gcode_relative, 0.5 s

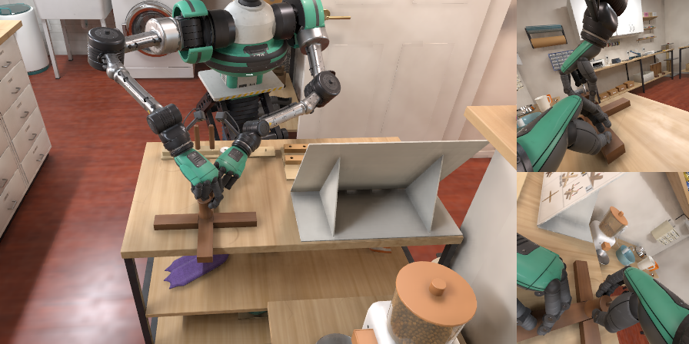R 588 -352 79, 4 -3 -100, 85 52 2, 22, tips 16 28 124, 23 62 125, 6 67 126, -10 41 61, -22 40 55. L 499 -322 38, 4 -61 -79, -76 49 -43, 4, tips 16 -38 124, 24 -57 125, 6 -57 125, -10 -40 66, -22 -39 59. Base. Camera 1338 -581 757, -71 35 -61, 42 91 3

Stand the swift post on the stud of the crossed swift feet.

T1 G91 G1 X0.1 Y-0.1 Z-8.3 A0.0 B0.0 C0.0 S7.1
T2 G91 G1 X0.6 Y-0.4 Z-6.3 A0.0 B0.0 C0.2 S6.7
T2 M100 (thumb) -1.0 1.3 0.8
